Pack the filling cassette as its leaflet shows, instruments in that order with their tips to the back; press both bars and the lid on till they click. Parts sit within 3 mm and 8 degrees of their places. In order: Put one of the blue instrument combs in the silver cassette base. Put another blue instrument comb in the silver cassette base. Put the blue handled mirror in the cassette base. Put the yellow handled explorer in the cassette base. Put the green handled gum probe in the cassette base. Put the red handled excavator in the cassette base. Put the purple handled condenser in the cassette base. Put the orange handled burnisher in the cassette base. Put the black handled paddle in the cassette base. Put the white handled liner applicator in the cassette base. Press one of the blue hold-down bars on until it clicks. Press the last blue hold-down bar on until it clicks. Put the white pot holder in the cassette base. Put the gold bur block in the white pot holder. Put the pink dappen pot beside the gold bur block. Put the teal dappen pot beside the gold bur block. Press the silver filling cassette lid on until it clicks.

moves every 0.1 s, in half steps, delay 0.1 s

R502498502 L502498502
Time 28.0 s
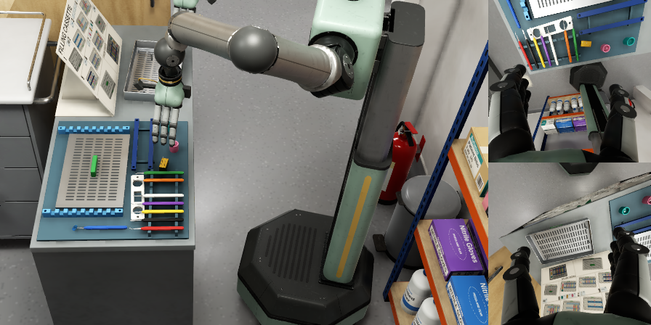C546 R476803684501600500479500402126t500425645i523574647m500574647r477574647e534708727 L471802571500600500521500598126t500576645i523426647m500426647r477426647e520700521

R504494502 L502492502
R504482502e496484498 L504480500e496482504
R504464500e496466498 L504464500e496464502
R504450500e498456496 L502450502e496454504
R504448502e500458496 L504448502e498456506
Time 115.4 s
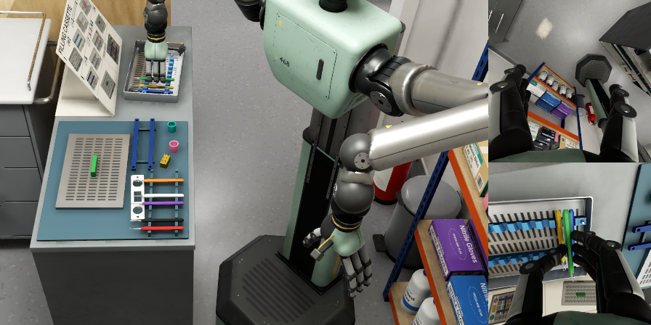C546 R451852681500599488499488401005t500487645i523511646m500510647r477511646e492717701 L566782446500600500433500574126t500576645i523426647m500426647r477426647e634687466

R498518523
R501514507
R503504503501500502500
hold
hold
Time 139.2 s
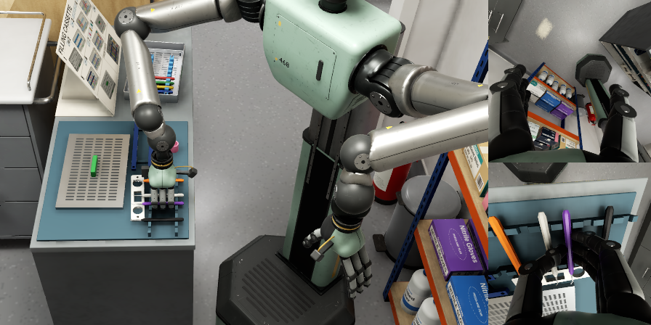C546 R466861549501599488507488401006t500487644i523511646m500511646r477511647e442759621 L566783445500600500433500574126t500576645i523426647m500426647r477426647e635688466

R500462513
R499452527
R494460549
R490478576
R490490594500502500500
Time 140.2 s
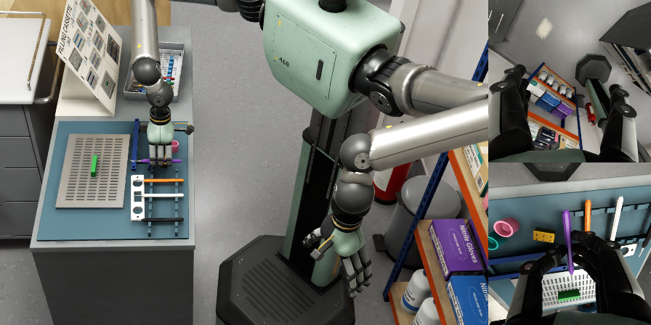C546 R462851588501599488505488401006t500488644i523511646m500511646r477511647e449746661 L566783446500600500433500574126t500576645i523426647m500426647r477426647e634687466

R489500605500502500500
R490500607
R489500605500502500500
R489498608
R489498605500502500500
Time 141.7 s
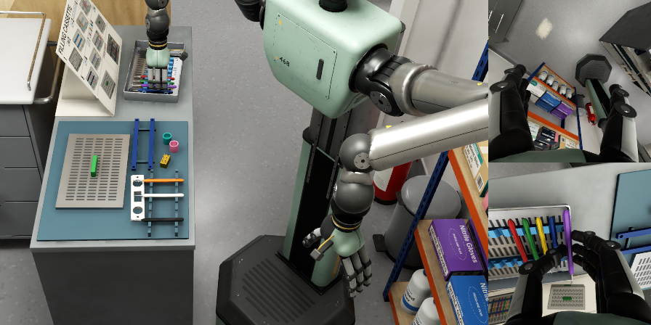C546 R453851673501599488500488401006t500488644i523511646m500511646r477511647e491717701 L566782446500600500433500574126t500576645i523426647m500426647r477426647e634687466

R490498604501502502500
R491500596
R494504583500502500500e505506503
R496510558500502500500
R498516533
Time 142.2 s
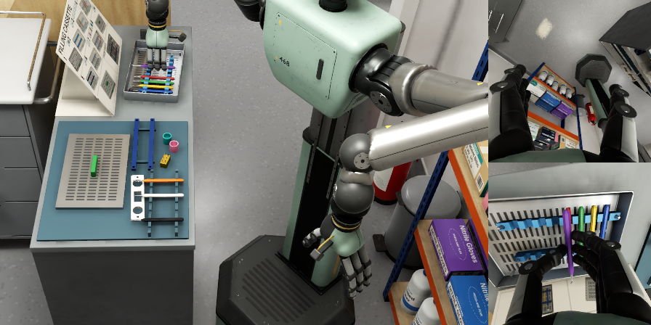C546 R451853697500599488499488401006t500488644i523511646m500511646r477511647e493717702 L566782446500600500433500574126t500576645i523426647m500426647r477426647e634687466

R500516513
hold
hold
hold
hold
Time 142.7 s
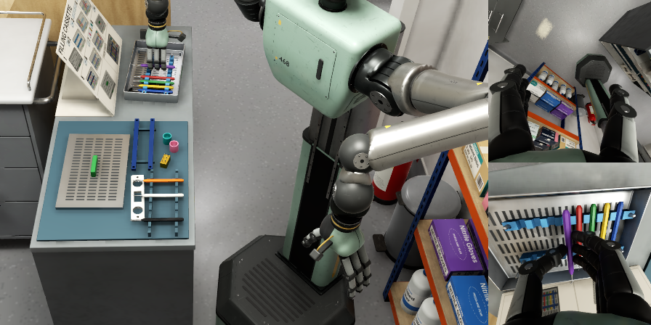C546 R450855698500599488499488401006t500488644i523511646m500511646r477511647e492719701 L566783446501600500433500574126t500576645i523426647m500426647r477426647e634687466

hold
hold
hold
R504498499
hold
hold
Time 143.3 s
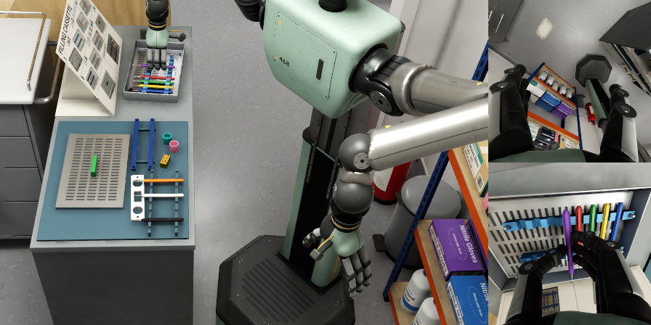C546 R451855698500599488499488401006t500488644i523511646m500511646r477511647e492719701 L566782446501600500433500574126t500576645i523426647m500426647r477426647e634687466

hold
hold
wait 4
R503508500
R501516502500502500500
R500522500
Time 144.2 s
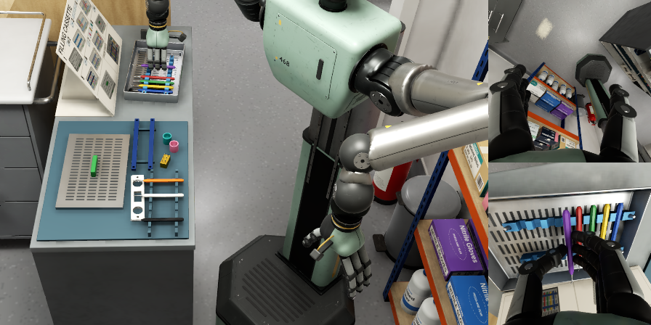C546 R451856698500599488499488401006t500488644i523511646m500511646r477511647e491720701 L566782446500600500433500574126t500576645i523426647m500426647r477426647e634687466

R501522502
R502518499
R503514500
hold
R503500500
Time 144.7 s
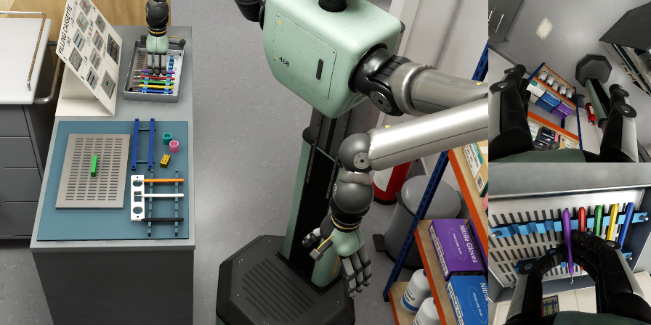C546 R451861698500599488498488401006t500488644i523511646m500511646r477511647e488723700 L566782446500600500433500574126t500576645i523426647m500426647r477426647e634687466

hold
hold
Rt500507498i500496499m500496499r500496499
Rt500502499i500499499m500499499r500499499
Rt500499500i500501500m500501500r500501500
hold
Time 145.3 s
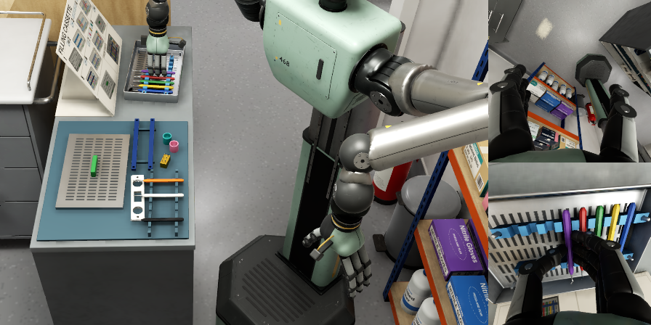C546 R451861698500599488498488401007t500487645i523511646m500511646r477511647e488723700 L566782446500600500433500574126t500576645i523426647m500426647r477426647e634687466

Ri500501500m500501500r500501500
Rt500499499i500501500m500501500r500502500
R503496500i500501500m500501500
R502484499i500501500
R503468495
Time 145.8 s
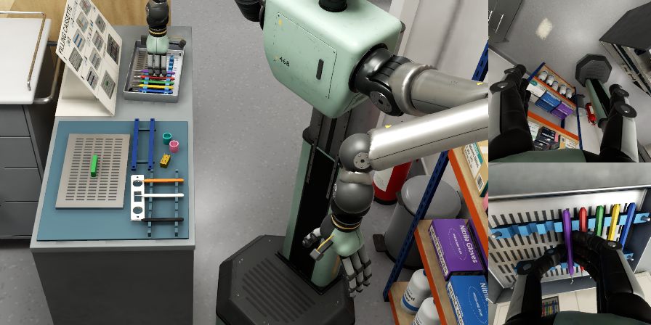C546 R451861698500599488498488401010t500485644i523513647m500513646r477513647e488722700 L566782446501600500433500574126t500576645i523426647m500426647r477426647e634687466

R506456482t500500501i500502500m500501500r500502500
R509454464
R511468439499498498500t500499501i500501500m500501500r500501500
R512484414
R513494400500498500500e497506500
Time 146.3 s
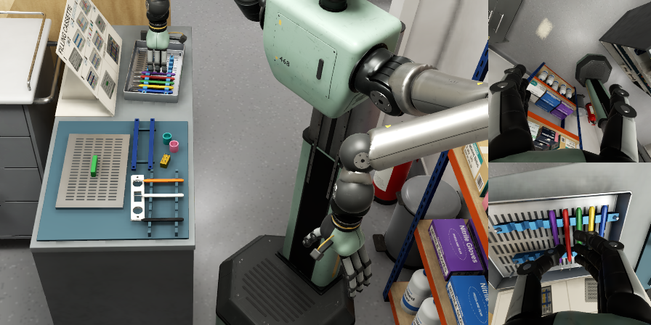C546 R452852688500599488499488401012t500484645i523514647m500514646r477514647e493716701 L566782446500600500433500574126t500576645i523426647m500426647r477426647e634687466

R514498398e490512498
R512498396500498500500e479516494
R515498393e471522490
R514498395498498501500
R515498396498496501500
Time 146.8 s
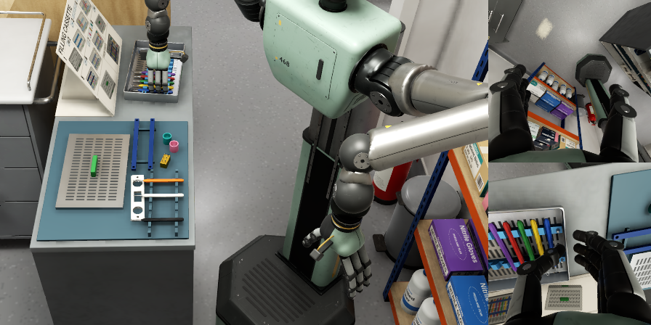C546 R455851659501599488500488401012t500484645i523514647m500514646r477514647e487721700 L566782446500600500433500574126t500576645i523426647m500426647r477426647e634687466

R514498395
R514498395
R515498393500498500500
R515498396
R515498393500498500500
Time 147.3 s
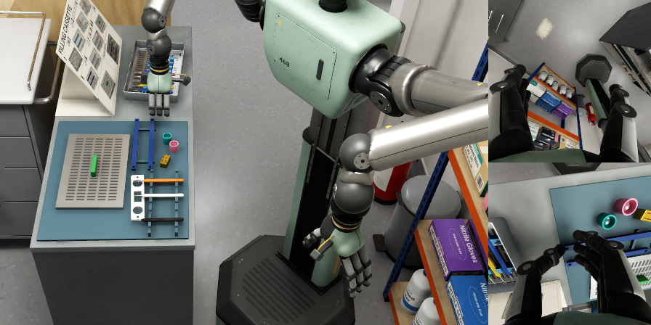C546 R458851631500599488503488401012t500484645i523514647m500514646r477514647e472730691 L566783446500600500433500574126t500576645i523426647m500426647r477426647e634687466

R515498393
R514498395500498500500
R514498395500496500500
R514498395
R515498396500498500500e439538402
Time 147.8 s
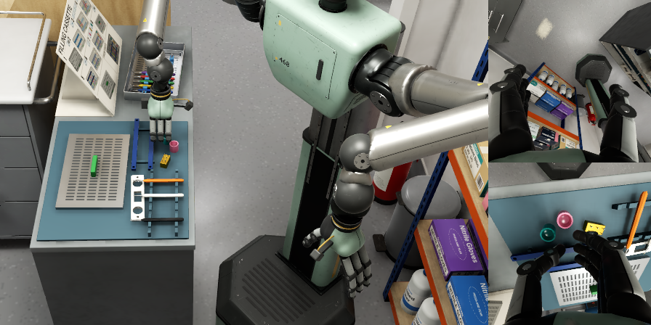C546 R462851602501599488505488401012t500484645i523514647m500514646r477514647e455743672 L566783446500600500433500574126t500576645i523426647m500426647r477426647e634687466

R515498396
R513498400500498500500
R514502410
R511504429500498500500
R508512457
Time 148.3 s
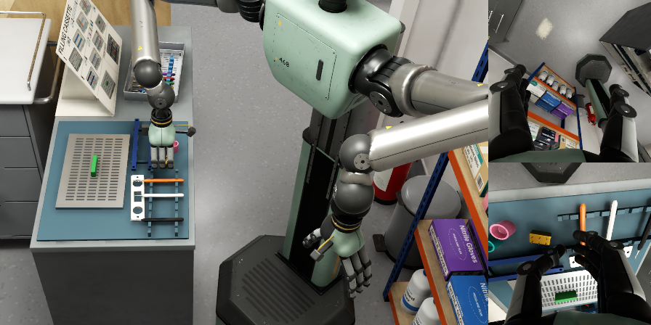C546 R465851576501599489506489401012t500484645i523514647m500514646r477514647e444751647 L566783445500600500433500574126t500576645i523426647m500426647r477426647e634687466

R506518479
R502514496
hold
hold
R501498502
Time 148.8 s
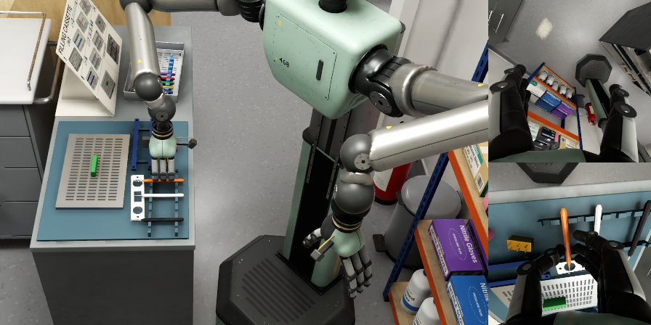C546 R465854571501599488507488401012t500484645i523514647m500514646r477514647e443753644 L566783446500600500433500574126t500576645i523426647m500426647r477426647e635687466

hold
hold
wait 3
R501508502
R500516503
R501524504
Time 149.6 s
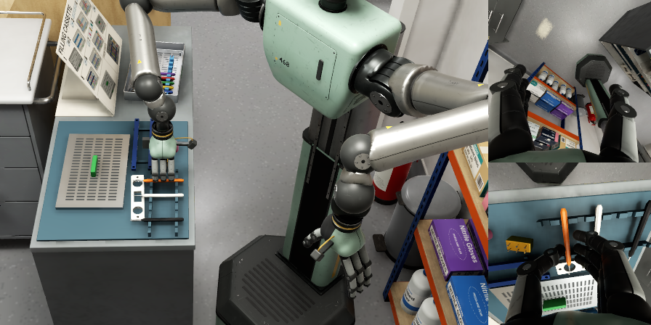C546 R465856571501599489507489401012t500484645i523514647m500514646r477514647e443754644 L566783446500600500433500574126t500576645i523426647m500426647r477426647e634687466

R503524503
R501520502
R501516502
hold
hold
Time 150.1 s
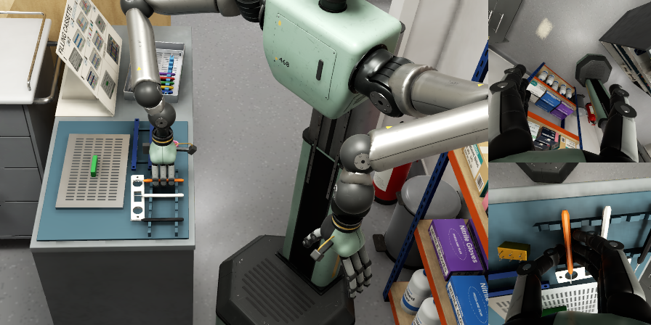C546 R465861571501599488507488401012t500484645i523514647m500514646r477514647e444756643 L566783446500600500433500574126t500576645i523426647m500426647r477426647e634687466

hold
hold
hold
R500498503
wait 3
Rt500503500i500497500m500497500r500497500
Rt500505500i500495500m500496500r500495500
Rm500496500r500495500
Rt500499500i500495500m500496500r500495500
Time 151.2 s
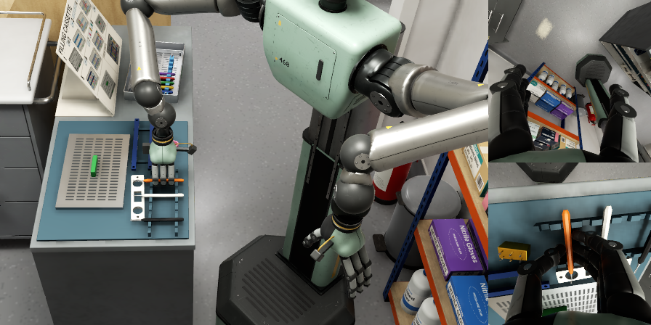C546 R465861571501599488507488401008t500486645i523512647m500512646r477512647e444756643 L566783446500600500433500574126t500576645i523426647m500426647r477426647e634687466

R501500502t500502499i500499500m500499500r500499500
Rt500507497i500498499m500498499r500498499
Rt500512495i500497498m500497498r500497498
Rt500512495i500495498m500496498r500495498
R500490503i500494498m500495498
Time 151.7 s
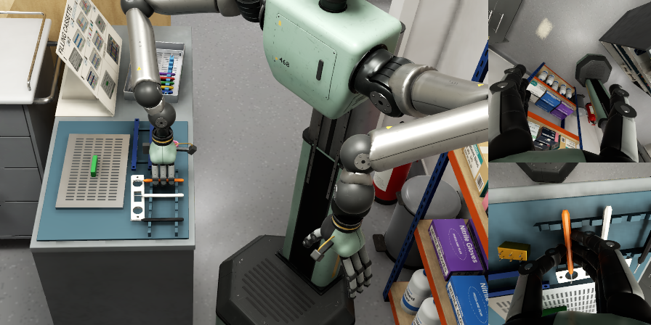C546 R465861571501599488507488401006t500487645i523511647m500511646r477511647e444756643 L566783445500600500433500574126t500576645i523426647m500426647r477426647e634687466

R501474504t500510496r500494498
R500462513e496474514
R499454530
R495460556
R491476583499502498500
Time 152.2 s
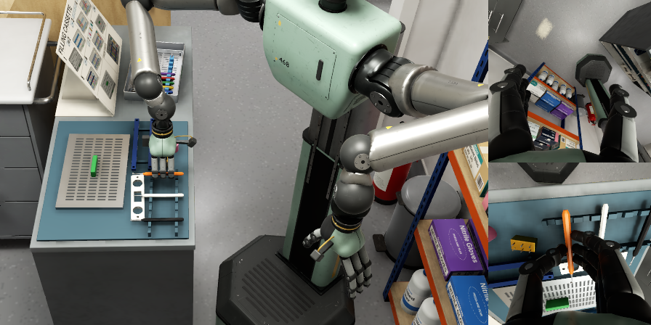C546 R465853576501599488507488401006t500487644i523511647m500511646r477510647e445750651 L566783445500600500433500574126t500576645i523426647m500426647r477426647e634687466

R489492600
R490500610500502500500
R490500613
R488500611500502500500
R489500608
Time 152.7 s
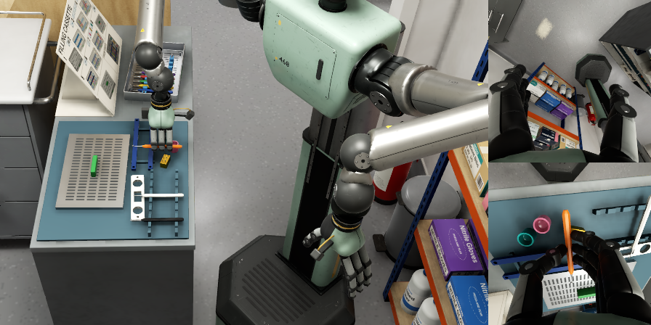C546 R462851603501599488505488401006t500487644i523511647m500511646r477510647e459739678 L566782446500600500433500574126t500576645i523426647m500426647r477426647e634687466

R490500610500502500500
R490498613
R490498613500502500500e567456556
R488500611e569464549
R487500610500504500500e564466540
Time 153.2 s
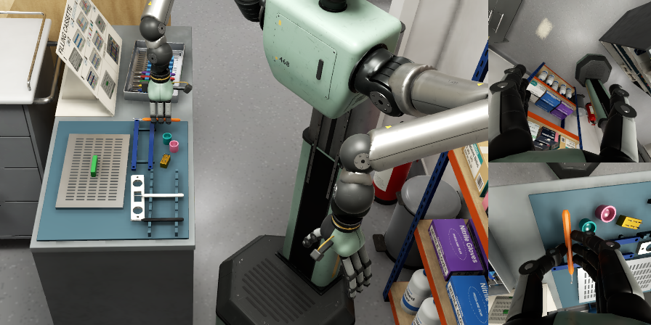C546 R459851633501599488503488401006t500487644i523511647m500511646r477510647e477727695 L566782446500600500433500574126t500576645i523426647m500426647r477426647e634688466

R490500610e553460529
R490498610501502502500e548462523
R490498610e544472518
R490500610500502500500
R488498611
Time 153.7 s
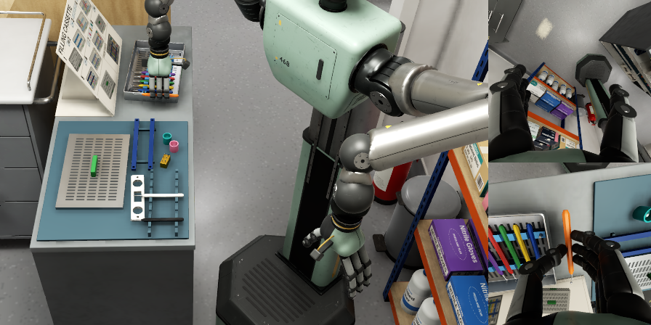C546 R455851663501599488501488401006t500487644i523511647m500511646r477510647e490719701 L566783446500600500433500574126t500576645i523426647m500426647r477426647e634688466

R490498610500502500500
R490498610501504502500
R490500610
R491500601
R492502587500502500500e503508503
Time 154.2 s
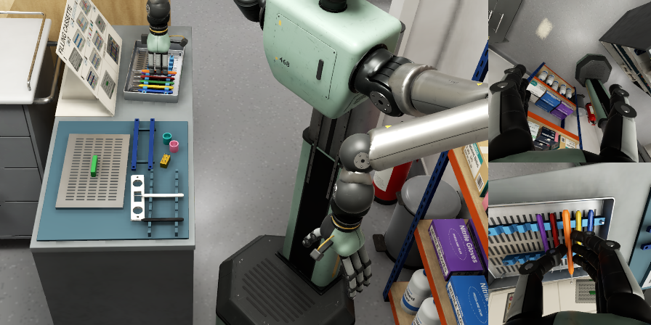C546 R452851692500599488499488401006t500487644i523511647m500511646r477510647e493716701 L566782446500600500433500574126t500576645i523426647m500426647r477426647e634687466

R494510565
R497518537
R502516514
R501506504
R503500500
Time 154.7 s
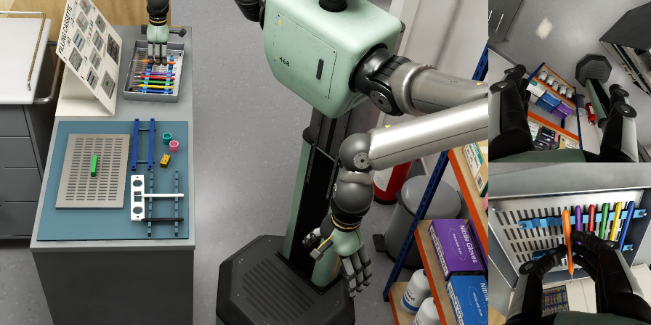C546 R451855704500599488498488401006t500487644i523511647m500511646r477510647e492719701 L566782446501600500433500574126t500576645i523426647m500426647r477426647e634687466

hold
hold
hold
hold
R504498499
hold
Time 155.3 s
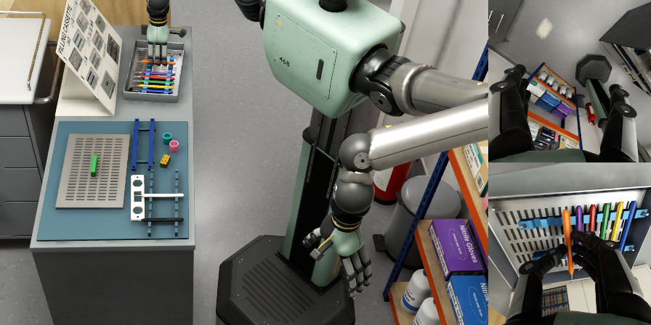C546 R451855704500599488498488401006t500487644i523511647m500511646r477510647e492719701 L566782446500600500433500574126t500576645i523426647m500426647r477426647e634687466

hold
hold
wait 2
Rt500509497i500493497r500494497
hold
hold
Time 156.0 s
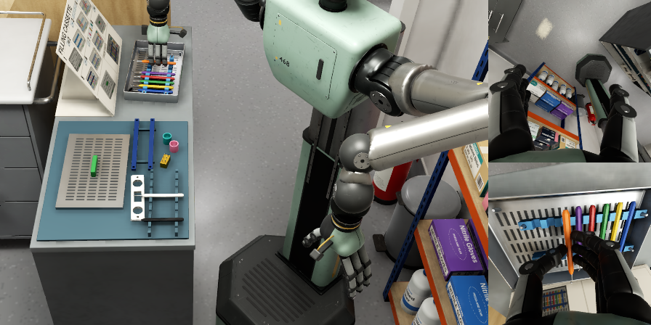C546 R451855704500599488498488401006t500487645i523510647m500510646r477510646e492719701 L566783446500600500433500574126t500576645i523426647m500426647r477426647e634687466

R503500500497500500500
R503504503496500501500
R503506503494500502500
R501504502493502501500
R501504502493502501500
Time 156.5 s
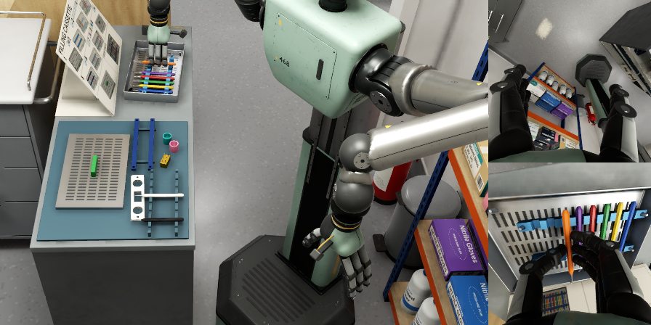C546 R451856704500599485498485401006t500487645i523510646m500510646r477510646e492720701 L566782446500600500433500574126t500576645i523426647m500426647r477426647e634687466

R501506502493500501500
R503512503496500501500
R503518500
R501518502
R503514500
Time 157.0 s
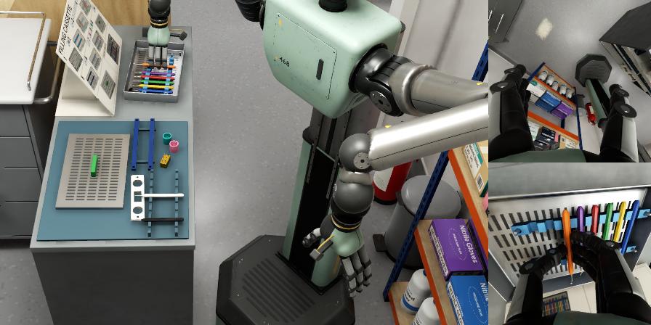C546 R451860705500598481497481402006t500487645i523510646m500510646r477510646e490724701 L566782446500600500433500574126t500576645i523426647m500426647r477426647e634687466

R503508500
hold
hold
hold
Rt500505498i500497499m500498499r500497499
Rt500501500i500499500m500499500r500499500
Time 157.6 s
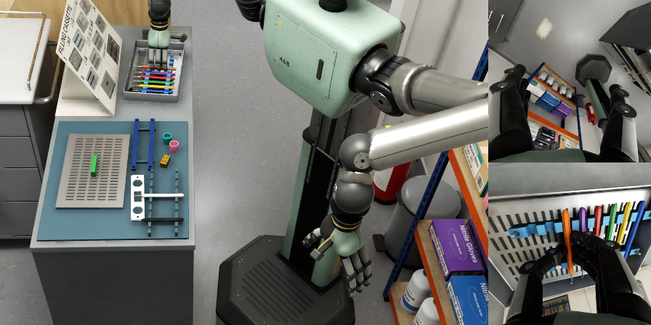C546 R451861705499598481497481402006t500487645i523510647m500510646r477510646e489724701 L566782446500600500433500574126t500576645i523426647m500426647r477426647e634687466

Rt500499500i500501500m500501500r500501500
hold
Rt500499500i500501500m500501500r500501500
Rt500499500i500502500m500502500r500502500
Rt500498500i500502500r500502500
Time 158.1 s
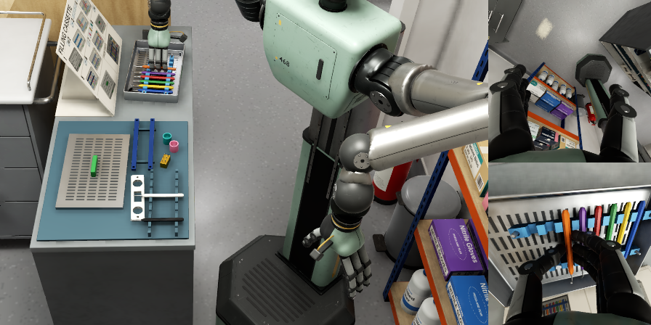C546 R451861705499598481497481402010t500485646i523512647m500512646r477512647e489724701 L566782446501600500433500574126t500576645i523426647m500426647r477426647e634687466

hold
hold
hold
R502490499i500501500
R503474497t500501500m500501500
R505460488t500501499r500501500
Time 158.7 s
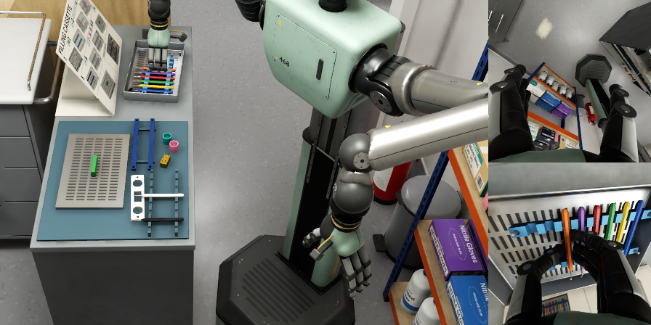C546 R451859704499598481497481402013t500483646i523514647m500513646r477513647e490723701 L566782446501600500433500574126t500576645i523426647m500426647r477426647e634687466

R507452471
R508460444
R510478419500498500500
R512492399
R513496393502498499500e501506502
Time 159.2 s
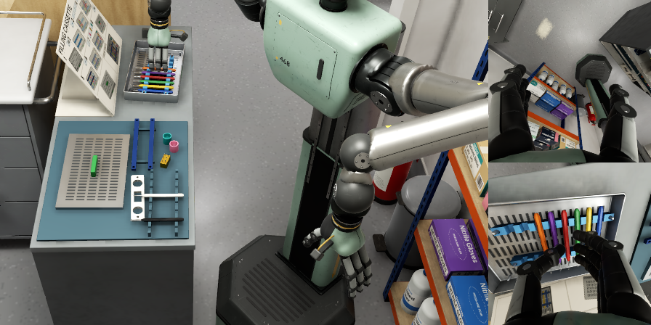C546 R453851687499598481498481402012t500484645i523514647m500514647r477514647e494716702 L566783446500600500433500574126t500576645i523426647m500426647r477426647e634687466

R512498389e490510498
R513498390e483512496
R516498391500498500500
R513498390
R513500388503498500500
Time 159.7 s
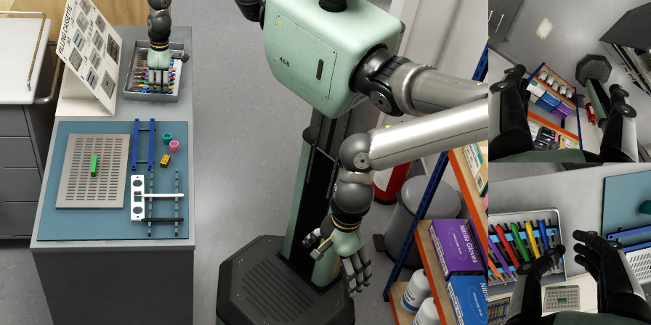C546 R455851658500598482500482402012t500484645i523514647m500514647r477514647e489720700 L566782446500600500433500574126t500576645i523426647m500426647r477426647e634687466

R512500389
R512498389500498500500
R513498390500498500500
R516498391502498499500
R514498392502498499500
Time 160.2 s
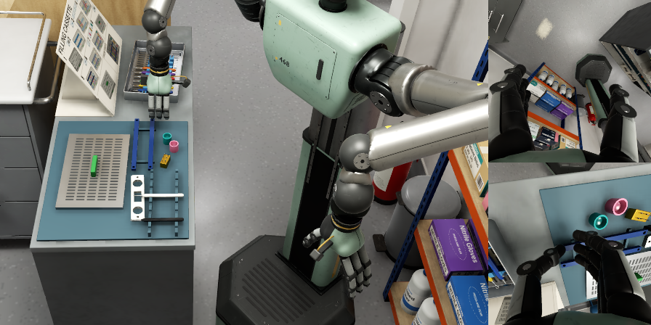C546 R458851627500599484501484401012t500484645i523514647m500514647r477514647e474729692 L566783446500600500433500574126t500576645i523426647m500426647r477426647e634687466

R513498390500498500500
R513498388501498502500
R514498389
R514498389500498500500
R514498389502498499500e433540397
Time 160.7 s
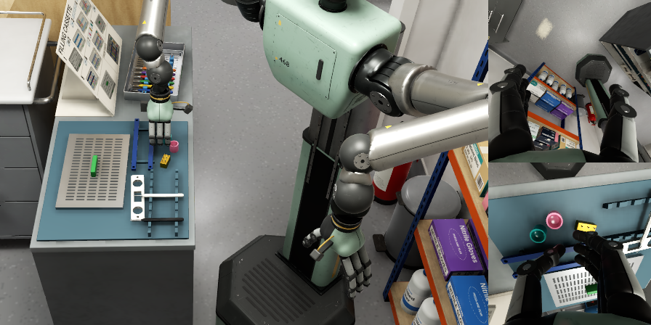C546 R461851597500599485503485401012t500484645i523514647m500514647r477514647e455743673 L566783446501600500433500574126t500576645i523426647m500426647r477426647e634687466

R513498390503498500500e438536385
R511498392e450532383
R514498392500498500500e461528384
R514496392500496500500
R514498392
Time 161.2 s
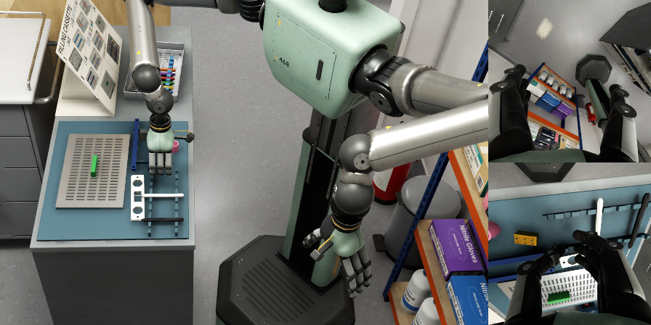C546 R464851568501599486505486401012t500484645i523514647m500514647r477514647e442751642 L566783445501600500433500574126t500576645i523426647m500426647r477426647e634687466

R513498390503498500500
R513498390
R514498398
R512502414500498500500
R507508440e509504433
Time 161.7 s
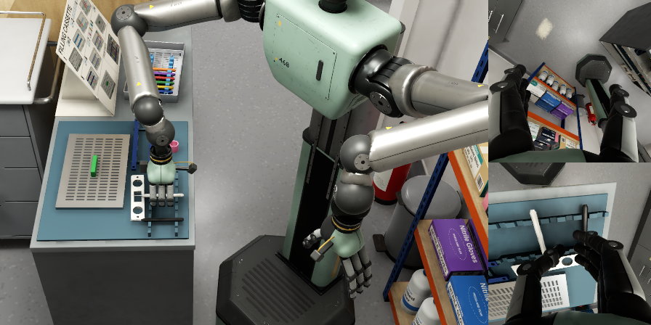C546 R467852540501599488507488401012t500484645i523514647m500514647r477514647e441756613 L566783445500600500433500574126t500576645i523426647m500426647r477426647e635687466

R503516466
R501516489
hold
hold
hold
